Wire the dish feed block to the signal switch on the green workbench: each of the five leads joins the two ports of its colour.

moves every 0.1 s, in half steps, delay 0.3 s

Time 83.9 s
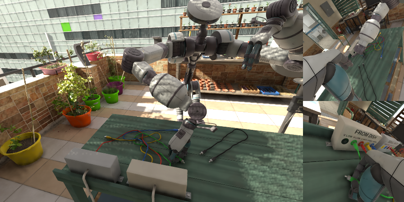C528 R529641362501600499415500447000t524546632i527570635m509554581e472541447 L623544420501600500577500564119t522514652i530370654m506370654e730556469

R497470500
R496444501502504499500
R493420504502506499500
R487394503502510499500
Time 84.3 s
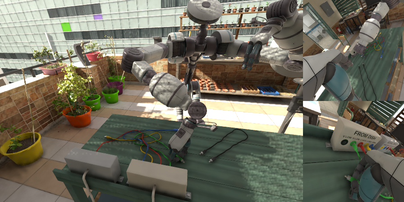C528 R529638362501600499415500447000t524546632i527570635m509555579e471540448 L623544420501600500577500564119t522514652i530370654m506370654e730556469

R478380506502514499500e479442521
R464374510502518499500
R452378515502520499500
R433392521503522497500
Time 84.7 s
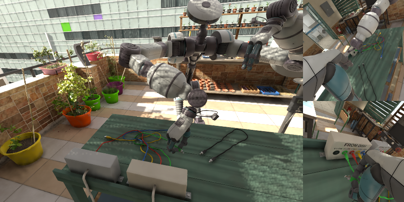C528 R526619363502600499412501453000t524546632i527570635m509555579e467531451 L623544420501600500577500564119t522514652i530370654m506370654e730556469

R419400526502524496500
R403418532503526497500
R391434537503528497500
R383456539503528497500e442494564
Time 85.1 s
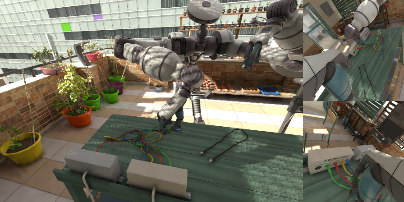C528 R514596367504600499406504467000t524546632i527570635m509555579e459523460 L623544420500600500577500564119t522514652i530370654m506370654e730556469

R377472542502528496500e444502570
R374488541500528497500e447506570
R374498541500528497500
R376512540500528497500
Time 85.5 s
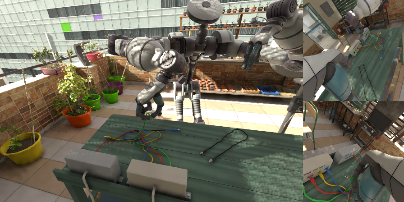C528 R491586375507600499401507485000t524546632i527570635m509555579e447522473 L623544420500600500577500564119t522514652i530370654m506370654e730556469

R376520540500526497500
R379536538502526499500
R383550534502526499500
R391568527500524497500e478524538
